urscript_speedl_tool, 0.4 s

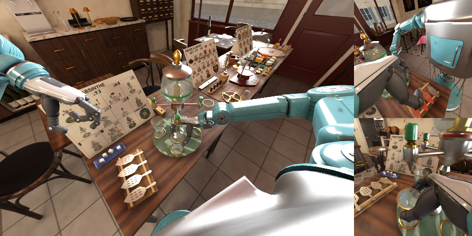R 1 465 295, -44 79 -43, -71 -2 70, 57, tips 16 6 124, 24 79 126, 6 77 126. L -249 246 178, 10 88 -47, -98 -1 -21, 34, tips 15 -13 111, 16 -81 111, 6 -43 74. Base. Camera 574, 0 74 67, 100 0 0

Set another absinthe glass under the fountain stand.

speedl(in_tool([0.000, 0.000, -0.006, 0.00, 0.00, 0.00]), a=5) # right
rq_move(43) # right
set_thumb([-0.002, -0.016, 0.000]) # right
set_index([0.000, 0.032, 0.000]) # right
set_middle([0.000, 0.037, 0.000]) # right
speedl(in_tool([0.000, 0.000, 0.000, 0.00, 0.00, 0.00]), a=5) # left
rq_move(164) # left
set_thumb([0.000, 0.000, 0.000]) # left
set_index([0.000, 0.000, 0.000]) # left
set_middle([0.000, 0.000, 0.000]) # left
set_base([0.000, 0.000, 0.000])
